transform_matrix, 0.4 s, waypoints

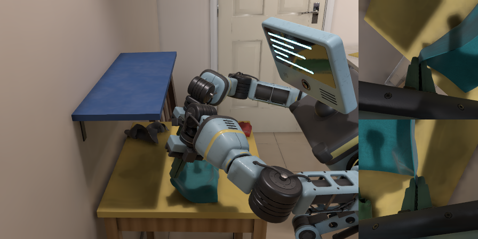R 657 -77 102, 40 2 -92, 82 45 36, 2. L 658 128 102, 40 1 -92, -85 -38 -38, 2. Base. Camera 563 1013 715, 7 -90 -44, -100 -6 -5
right matrix: -0.416 0.818 0.397 0.657 0.894 0.448 0.015 -0.077 -0.165 0.361 -0.918 0.102; gripper: 0.002
left matrix: 0.348 -0.847 0.403 0.658 -0.926 -0.377 0.009 0.128 0.144 -0.376 -0.915 0.102; gripper: 0.002
base: 0.000 0.000 0.000

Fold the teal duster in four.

right matrix: -0.413 0.815 0.406 0.645 0.895 0.446 0.016 -0.078 -0.168 0.370 -0.914 0.100; gripper: 0.003
left matrix: 0.326 -0.864 0.384 0.655 -0.937 -0.350 0.008 0.128 0.128 -0.362 -0.923 0.098; gripper: 0.003
